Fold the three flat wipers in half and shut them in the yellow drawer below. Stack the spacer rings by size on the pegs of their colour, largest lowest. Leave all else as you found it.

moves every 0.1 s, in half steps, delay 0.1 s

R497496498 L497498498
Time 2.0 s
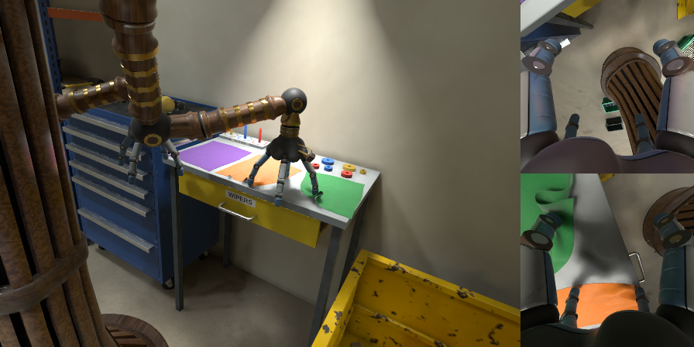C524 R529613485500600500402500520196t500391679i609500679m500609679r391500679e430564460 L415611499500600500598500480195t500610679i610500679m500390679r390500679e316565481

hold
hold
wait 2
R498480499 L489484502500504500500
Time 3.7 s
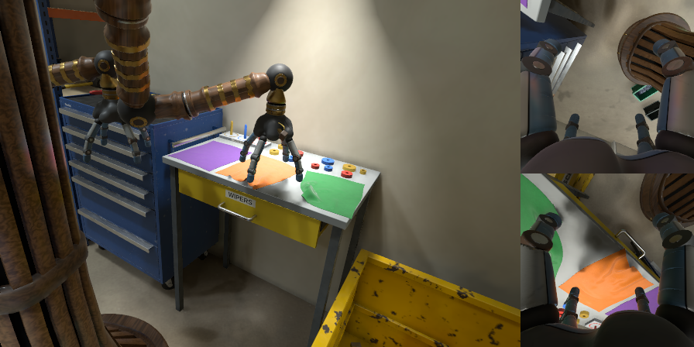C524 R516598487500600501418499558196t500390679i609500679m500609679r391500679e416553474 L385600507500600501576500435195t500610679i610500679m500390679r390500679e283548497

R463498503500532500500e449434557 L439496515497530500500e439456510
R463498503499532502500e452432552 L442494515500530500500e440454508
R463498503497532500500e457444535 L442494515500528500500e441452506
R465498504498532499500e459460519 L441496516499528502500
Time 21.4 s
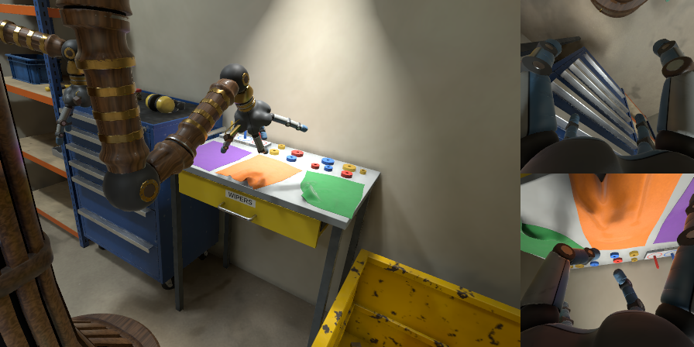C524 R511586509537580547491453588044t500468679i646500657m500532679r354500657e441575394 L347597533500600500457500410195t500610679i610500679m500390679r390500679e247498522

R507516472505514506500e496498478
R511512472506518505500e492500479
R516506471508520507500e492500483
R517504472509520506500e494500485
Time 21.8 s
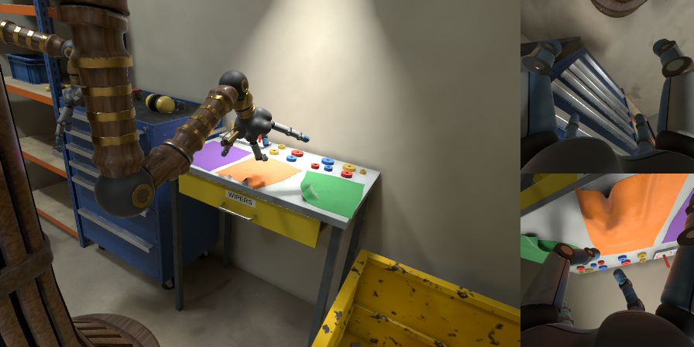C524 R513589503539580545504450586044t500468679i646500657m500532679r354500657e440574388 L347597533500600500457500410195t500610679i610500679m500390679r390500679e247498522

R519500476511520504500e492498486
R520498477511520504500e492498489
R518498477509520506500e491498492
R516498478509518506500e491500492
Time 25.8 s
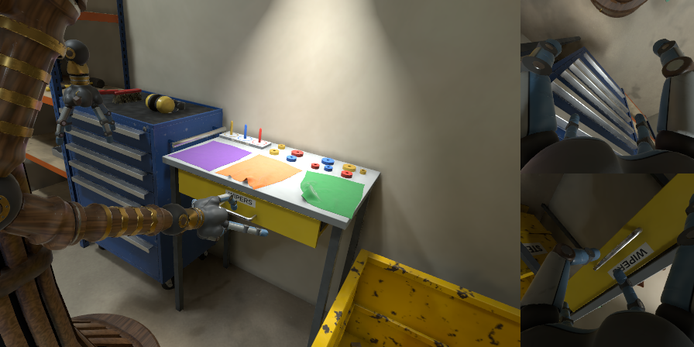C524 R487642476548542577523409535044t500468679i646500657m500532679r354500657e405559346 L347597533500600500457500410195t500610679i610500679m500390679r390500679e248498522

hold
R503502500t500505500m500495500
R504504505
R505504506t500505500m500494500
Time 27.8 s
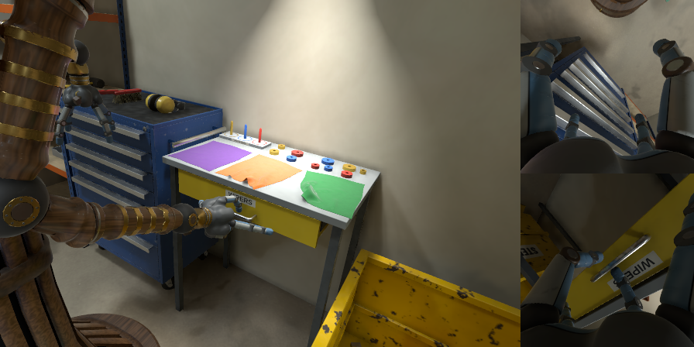C524 R492646485549542576522409536027t500477679i646500658m500523678r354500658e410564354 L347597533500600500457500410195t500610679i610500679m500390679r390500679e248498522

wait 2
R502498499
Rt500504500m500496500
hold
Rt500504500m500495500
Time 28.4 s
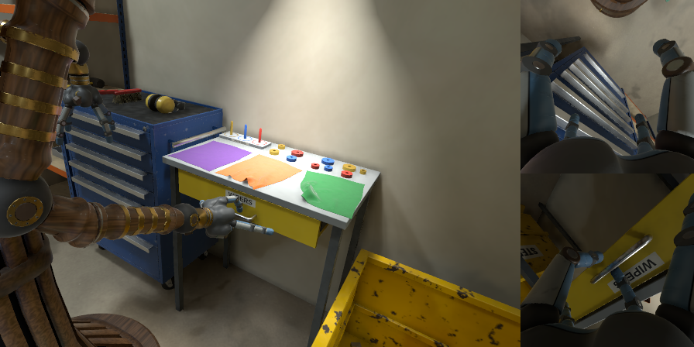C524 R492647485549542576522409536026t500477679i646500658m500523679r354500658e410565355 L347597533500600500457500410195t500610679i610500679m500390679r390500679e248498522

Rt500504500m500495500
Rt500504500m500495500
Rt500504500m500495500
Rt500504500m500500499
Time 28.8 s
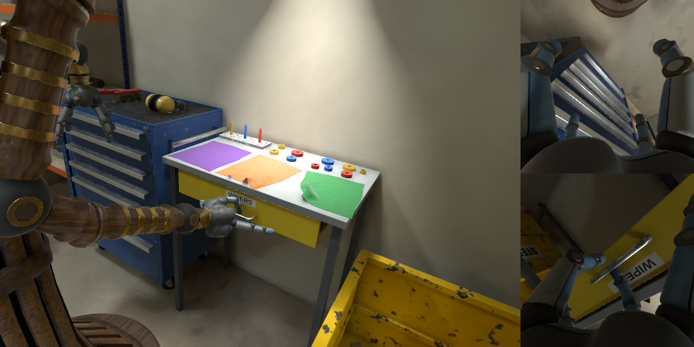C524 R493647485549542576522409536015t500483679i646500658m500518679r354500658e410565355 L347597533500600500457500410195t500610679i610500679m500390679r390500679e248498522

Rt500504500
Rt500505500m500501499
Rt500505500
Rt500505500
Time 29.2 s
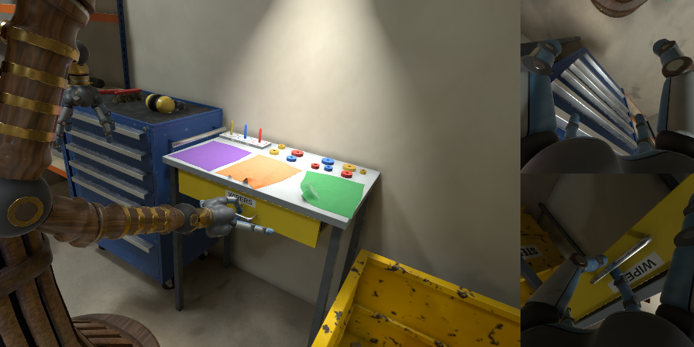C524 R493647485549542576522409536011t500488679i646500658m500519679r354500658e410565355 L347597533500600500457500410195t500610679i610500679m500390679r390500679e248498522

Rt500500499m500498499
Rt500505496i498500502m500489494r502500502
Rt500514490i495500504m500476486r505500504
Rt500522485i492500507m500466476r508500507
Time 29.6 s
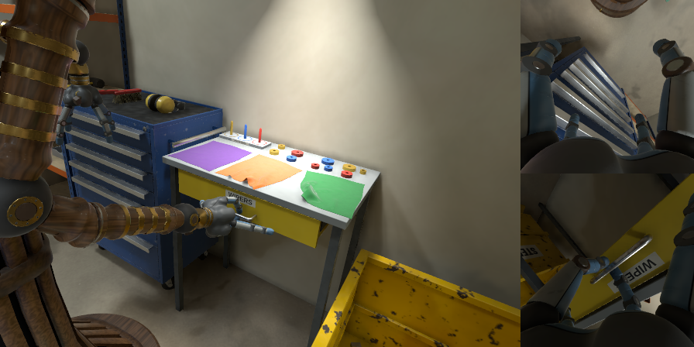C524 R493647485549542576522409536006t500492678i646500658m500518678r354500658e410565355 L347597533500600500457500410195t500610679i610500679m500390679r390500679e248498522

Ri492500506r508500506
Ri492500506m500469478r508500506
Ri492500506m500475482r508500506
Ri492500505m500477483r508500505
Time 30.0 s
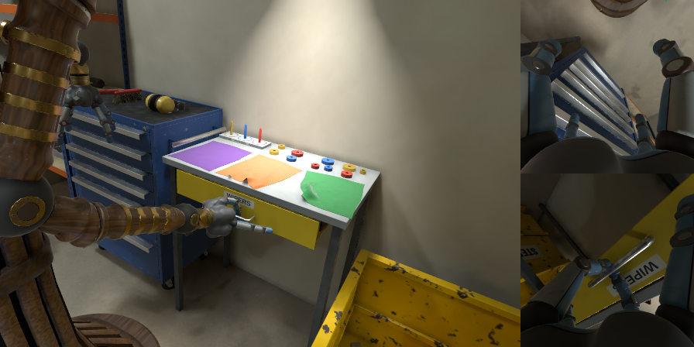C524 R493647486549543576522410536000t500497675i636500666m500507673r364500666e410565355 L347597533500600500457500410195t500610679i610500679m500390679r390500679e248498522

Ri492500505r508500505
Rt500502499i512500491m500498499r488500491
Rt500511492i509500494m500485490r491500494
Rt500519485i500500499m500475481r500500499
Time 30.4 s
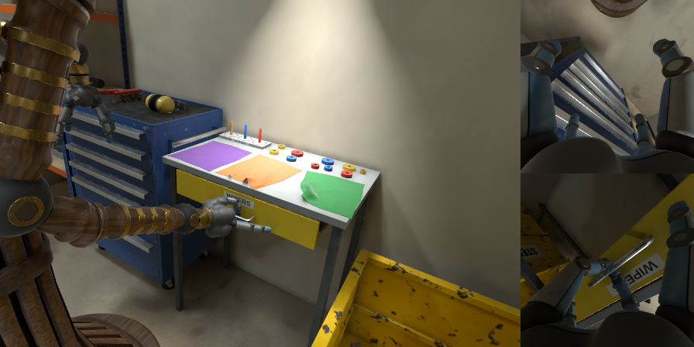C524 R493647485549542576522409536000t500495676i631500669m500508674r369500669e410565355 L347596533500600500457500410195t500610679i610500679m500390679r390500679e248498522

Rt500520485i494500504r506500504
Ri492500505r508500505
R498498494i492500505r508500505
R496498491i492500505r508500505
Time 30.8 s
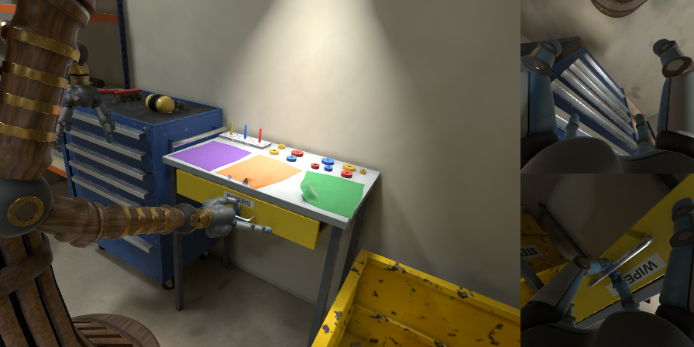C524 R493647485549542576522409536000t500495676i631500669m500508674r369500669e410565355 L347597533500600500457500410195t500610679i610500679m500390679r390500679e248498522

R493500488i492500505r508500505
R492500486i493500504r508500504
R492498483r505500502
R492498483r503500501
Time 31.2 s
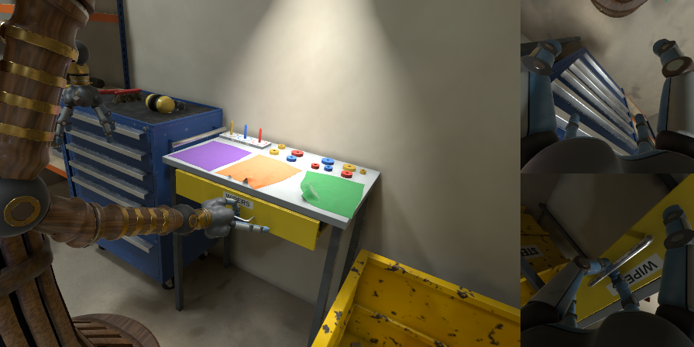C524 R492647484549542577522409536000t500495676i622500675m500508674r379500675e409564354 L347597533500600500457500410195t500610679i610500679m500390679r390500679e248498522

R492500486i498500501r503500501
R492500486
R494498485
R492498483i499500500
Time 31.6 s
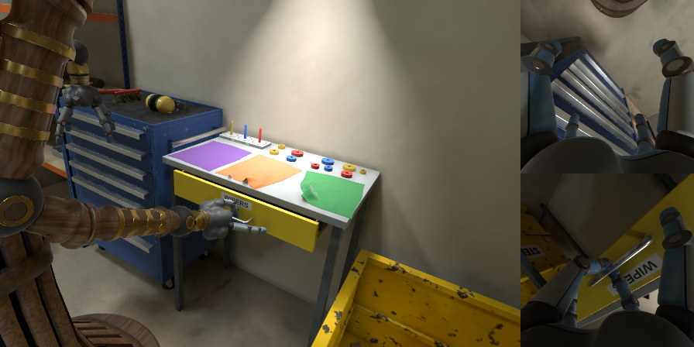C524 R490647482549542577522409536000t500495676i619500676m500508674r383500676e408563353 L347597533500600500457500410195t500610679i610500679m500390679r390500679e248498522

R492500486
R492500486i499500500
R491498484i498500501
R491498484
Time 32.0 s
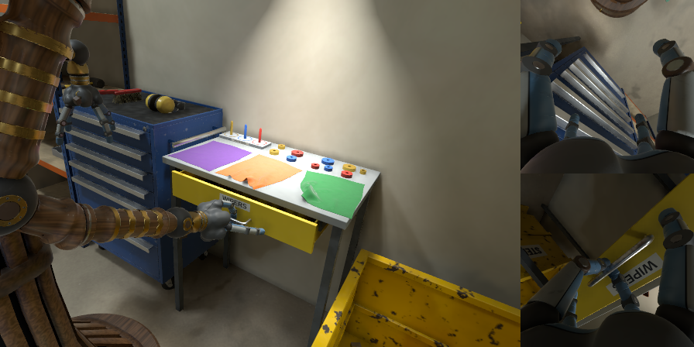C524 R489647480549542576522409536000t500495676i617500676m500508674r384500677e407562351 L347597533500600500457500410195t500610679i610500679m500390679r390500679e248498522

R492500486
R492500486
R493498488
hold
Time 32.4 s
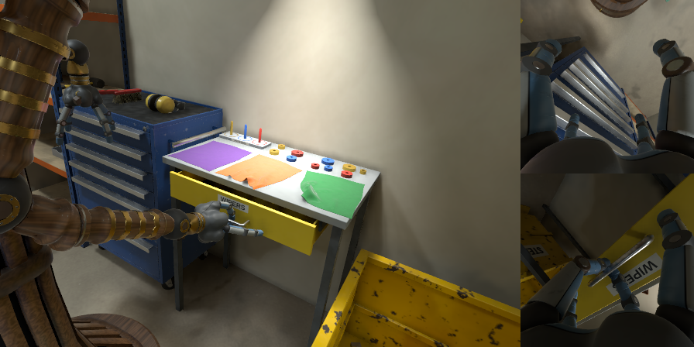C524 R488647478549542576522409536000t500495676i616500677m500508674r384500677e406561350 L347597533500600500457500410195t500610679i610500679m500390679r390500679e248498522

hold
hold
R494500489
R490500483
R484498472
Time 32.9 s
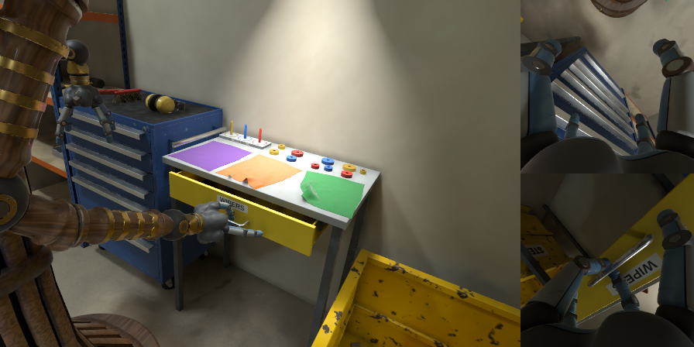C524 R487647477549542576522409536000t500495676i616500677m500508674r384500677e405561349 L347597533500600500457500410195t500610679i610500679m500390679r390500679e248498522

R478498464
R474500459
R471500454
R470498453
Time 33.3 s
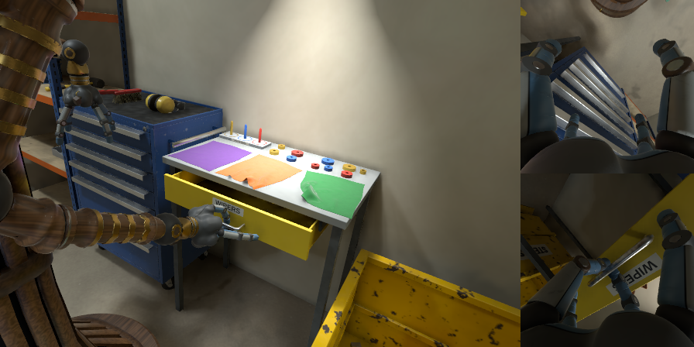C524 R483647471549542576522409536000t500495676i616500677m500508674r384500677e402558345 L347597533500600500457500410195t500610679i610500679m500390679r390500679e248498522

R470500453
R470500453
R470498453
R470500453
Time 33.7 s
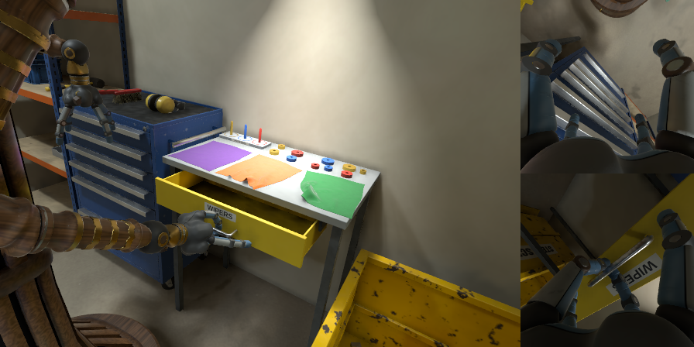C524 R478647461549542576522409536000t500495676i616500677m500508674r384500677e397553340 L347597533500600500457500410195t500610679i610500679m500390679r390500679e248498522

R470500453
R468500451
R468498451
R469500456
